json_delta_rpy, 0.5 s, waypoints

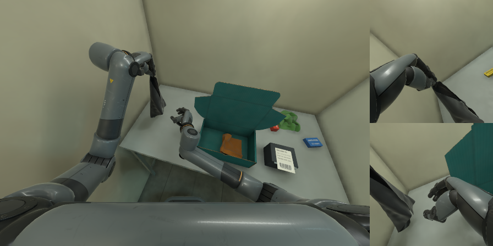R 557 50 158, 55 67 -49, 77 -63 0, 36, tips 17 21 123, 26 73 124, 6 73 125, -15 73 121. L 641 153 355, 33 -14 -93, -87 33 -36, 0, tips 15 -45 123, 24 -49 125, 6 -49 125, -13 -48 121. Base. Head 0 54. Camera 123 0 684, 58 0 -81, 0 -100 0

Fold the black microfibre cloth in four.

{"right": {"position": {"x": -0.9, "y": 1.5, "z": -18.2}, "rotation": {"roll": 0.0, "pitch": 0.5, "yaw": 0.0}, "grip": 0.38, "thumb": {"thumb_x": 0.1, "thumb_y": 0.4, "thumb_z": 0.0}, "index": {"index_x": -0.2, "index_y": -0.6, "index_z": 0.0}, "middle": {"middle_x": 0.0, "middle_y": -0.4, "middle_z": 0.0}, "ring": {"ring_x": 0.2, "ring_y": -0.4, "ring_z": -0.1}}, "left": {"position": {"x": 0.6, "y": 0.3, "z": -20.5}, "rotation": {"roll": -0.1, "pitch": 0.0, "yaw": -3.7}, "thumb": {"thumb_x": 6.7, "thumb_y": -32.0, "thumb_z": -17.9}, "index": {"index_x": -1.6, "index_y": 19.3, "index_z": -9.8}, "middle": {"middle_x": 0.0, "middle_y": 11.3, "middle_z": -6.8}, "ring": {"ring_x": 0.4, "ring_y": -0.7, "ring_z": 0.0}}}
